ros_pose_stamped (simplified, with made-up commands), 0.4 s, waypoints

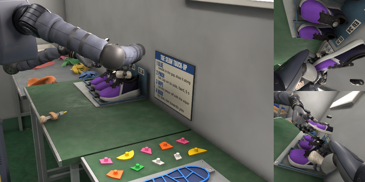R 526 -211 1039, 9 33 -94, 46 82 33, 32, tips 16 22 125, 20 69 126, 4 68 125, -13 67 122, -28 63 110. L 489 -94 1112, 43 -83 36, -9 36 93, 17, tips 14 -30 124, 21 -63 125, 4 -62 124, -12 -59 122, -28 -62 109. Base. Camera -531 -1351 1504, 67 66 -34, 70 -71 0
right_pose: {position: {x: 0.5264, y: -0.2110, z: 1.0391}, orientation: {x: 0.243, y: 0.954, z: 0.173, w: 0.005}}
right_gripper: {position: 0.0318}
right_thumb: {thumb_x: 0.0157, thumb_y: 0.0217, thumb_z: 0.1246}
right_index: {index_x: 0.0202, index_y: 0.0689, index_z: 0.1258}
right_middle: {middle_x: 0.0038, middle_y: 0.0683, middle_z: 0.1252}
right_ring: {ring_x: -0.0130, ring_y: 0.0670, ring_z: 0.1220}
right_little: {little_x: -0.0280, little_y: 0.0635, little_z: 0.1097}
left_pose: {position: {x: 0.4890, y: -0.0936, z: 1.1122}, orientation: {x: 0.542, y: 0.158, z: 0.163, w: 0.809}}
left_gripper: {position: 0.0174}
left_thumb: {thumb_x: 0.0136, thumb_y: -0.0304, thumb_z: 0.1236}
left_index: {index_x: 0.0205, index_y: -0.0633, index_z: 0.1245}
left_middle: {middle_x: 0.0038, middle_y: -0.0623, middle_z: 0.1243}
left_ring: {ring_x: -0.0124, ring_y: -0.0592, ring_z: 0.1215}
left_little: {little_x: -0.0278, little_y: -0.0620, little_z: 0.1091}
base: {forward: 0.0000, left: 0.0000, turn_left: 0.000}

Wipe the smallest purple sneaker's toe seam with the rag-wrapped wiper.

right_pose: {position: {x: 0.5055, y: -0.1754, z: 1.1291}, orientation: {x: 0.186, y: 0.938, z: 0.294, w: 0.003}}
right_gripper: {position: 0.0176}
right_thumb: {thumb_x: 0.0140, thumb_y: 0.0518, thumb_z: 0.1156}
right_index: {index_x: 0.0201, index_y: 0.0517, index_z: 0.1209}
right_middle: {middle_x: 0.0043, middle_y: 0.0595, middle_z: 0.1223}
right_ring: {ring_x: -0.0122, ring_y: 0.0619, ring_z: 0.1203}
right_little: {little_x: -0.0280, little_y: 0.0634, little_z: 0.1097}
left_pose: {position: {x: 0.4895, y: -0.0944, z: 1.1134}, orientation: {x: 0.542, y: 0.157, z: 0.168, w: 0.808}}
left_gripper: {position: 0.0027}
left_thumb: {thumb_x: 0.0126, thumb_y: -0.0564, thumb_z: 0.1136}
left_index: {index_x: 0.0207, index_y: -0.0466, index_z: 0.1184}
left_middle: {middle_x: 0.0045, middle_y: -0.0498, middle_z: 0.1178}
left_ring: {ring_x: -0.0119, ring_y: -0.0580, ring_z: 0.1200}
left_little: {little_x: -0.0276, little_y: -0.0626, little_z: 0.1091}
base: {forward: 0.0000, left: 0.0000, turn_left: -0.001}
